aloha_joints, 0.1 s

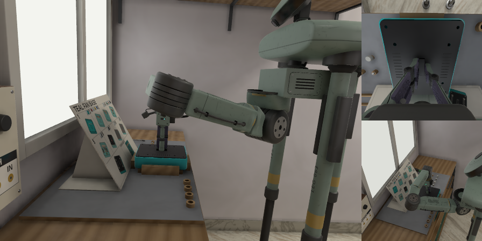R joints -34 104 81 125 74 89 -92, 558 -197 855, 0 0 -100, -1 100 0, 13. Torso joints 586. Base. Camera 536 751 1144, -5 -98 -19, -100 4 6
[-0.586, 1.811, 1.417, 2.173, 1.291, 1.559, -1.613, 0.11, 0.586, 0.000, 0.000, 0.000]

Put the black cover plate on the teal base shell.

[-0.585, 1.807, 1.426, 2.178, 1.300, 1.553, -1.615, 0.06, 0.586, 0.000, 0.000, 0.000]
